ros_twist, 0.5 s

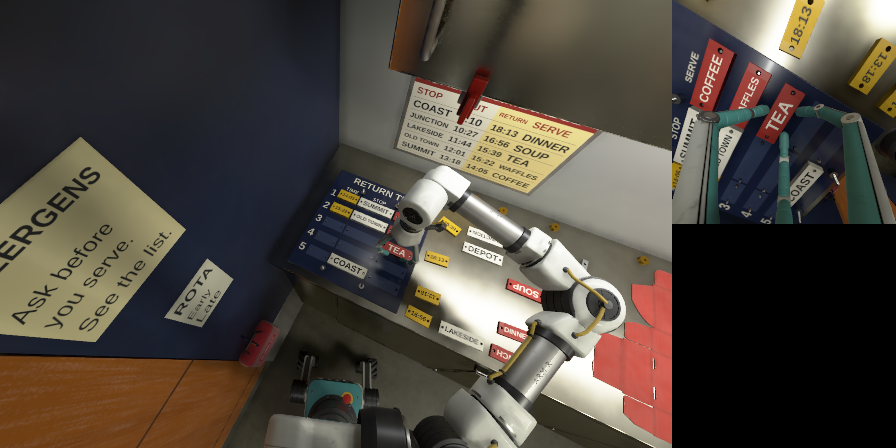R 534 -149 31, 2 -1 -100, -94 35 -2, 45, tips 0 -33 200, 23 14 199, -24 14 199. Base. Camera 214 -1 821, 45 5 -89, 10 -99 0

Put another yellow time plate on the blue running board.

twist: {linear: {x: 0.114, y: -0.179, z: 0.064}, angular: {x: 0.00, y: 0.02, z: -0.33}}
gripper: {position: 0.056}
thumb: {thumb_x: 0.000, thumb_y: -0.005, thumb_z: 0.000}
index: {index_x: 0.009, index_y: 0.005, index_z: 0.000}
middle: {middle_x: -0.010, middle_y: 0.006, middle_z: 0.000}
cmd_vel: {linear: {x: 0.000, y: 0.000}, angular: {z: 0.000}}
